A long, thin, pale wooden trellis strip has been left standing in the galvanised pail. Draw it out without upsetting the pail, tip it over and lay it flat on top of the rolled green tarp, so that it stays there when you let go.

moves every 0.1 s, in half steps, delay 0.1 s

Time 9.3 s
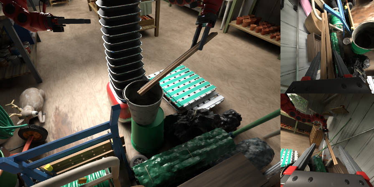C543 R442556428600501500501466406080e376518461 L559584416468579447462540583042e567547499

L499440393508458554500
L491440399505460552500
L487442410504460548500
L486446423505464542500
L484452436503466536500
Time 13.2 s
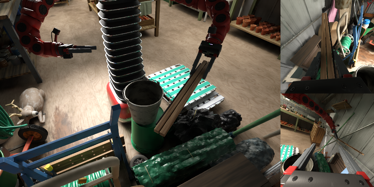C543 R442589428600501500501466406080e376549461 L555600386456561435417500556042e563546475

R500556502e500564498 L499556504e502564500
R501558504e500564500 L499556504e502564501
R501556504e502562500 L501554504e502562501
R501558504e501564498 L501556504e502564500
R500558502e501564498 L501558504e502566500
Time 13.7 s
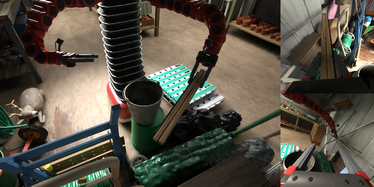C543 R442601428600501500501466406080e376562461 L555612386456561435417500556042e563557475

R502562501e500568498 L499560504e502568501
R503556503e500562500 L499554504e502564501
R501548504e500554500 L499548504e502556501
R501546504e500552500 L501544504e502554500
R500546502e501552498 L501546504e502554500
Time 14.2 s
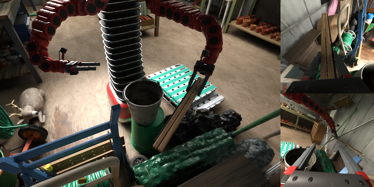C543 R442612428600501500501466406080e376573461 L555623386456561435417500556042e563569475

R500554502e501558498 L501552504e502560500
R500556502e501562498 L501556504e502564500
R501562504e500568498 L499560504e502568501
R501554504e500560500 L499554504e502562500
R501554504e500560500 L499552504e502560500
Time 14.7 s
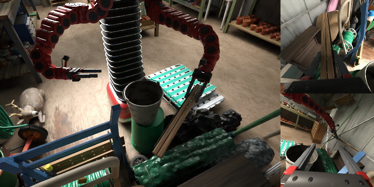C543 R442623428600501500501466406080e376584461 L555634386456561435417500556042e563580475

R500552502e502558500 L501550504e502560500
R500556502e500562498 L501554504e504564499
R500552502e501558498 L500552502e504560501
R502552501e501558498 L500552502e504560499
R500554502e500560500 L500554502e502560500
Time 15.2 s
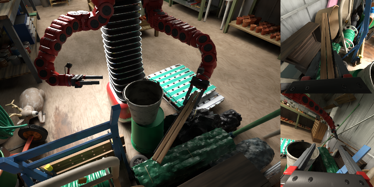C543 R442635428600501500501466406080e376596461 L555646386456561435417500556042e563592475

R501558504e500564500 L499556504e502564500
R501556504e500560500 L499554504e502562500
R501552504e500558498 L499550504e502560500
R500546502e501552498 L499544502e502554500
R500544502e501550498 L500544502e502552500
